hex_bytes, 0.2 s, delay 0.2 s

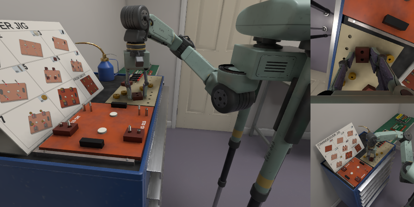R -62 224 569, 0 100 0, -97 0 -23, 45. Base. Camera 260, 1 43 90, 100 -3 0

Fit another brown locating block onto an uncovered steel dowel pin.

800800800800800800C8F800800800
